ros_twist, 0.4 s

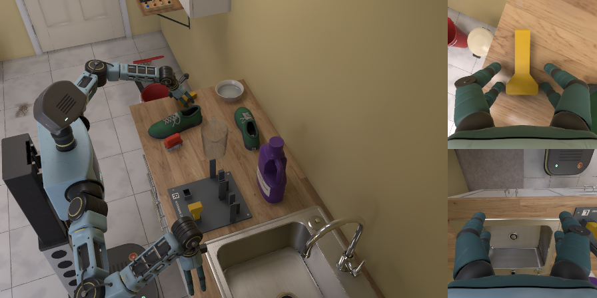R 324 -478 1118, 0 0 -100, 0 100 0, 112, tips 19 -66 131, 19 66 131, -19 66 131, -19 -66 131. L 582 491 933, 39 16 -91, 39 -92 0, 66, tips 18 41 131, 19 -41 131, -19 -41 131, -19 41 131. Base. Camera 209 -1060 2325, 24 63 -74, 94 -35 1

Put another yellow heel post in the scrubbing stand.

right_twist: {linear: {x: 0.000, y: 0.000, z: 0.000}, angular: {x: 0.00, y: 0.00, z: 0.00}}
right_gripper: {position: 0.112}
right_thumb: {thumb_x: 0.000, thumb_y: 0.000, thumb_z: 0.000}
right_index: {index_x: 0.000, index_y: 0.000, index_z: 0.000}
right_middle: {middle_x: 0.000, middle_y: 0.000, middle_z: 0.000}
right_ring: {ring_x: 0.000, ring_y: 0.000, ring_z: 0.000}
left_twist: {linear: {x: 0.000, y: 0.000, z: 0.000}, angular: {x: 0.00, y: 0.00, z: 0.00}}
left_gripper: {position: 0.052}
left_thumb: {thumb_x: 0.000, thumb_y: -0.023, thumb_z: -0.001}
left_index: {index_x: 0.000, index_y: 0.019, index_z: 0.000}
left_middle: {middle_x: 0.000, middle_y: 0.021, middle_z: 0.000}
left_ring: {ring_x: 0.000, ring_y: -0.021, ring_z: 0.000}
cmd_vel: {linear: {x: 0.000, y: 0.000}, angular: {z: 0.000}}
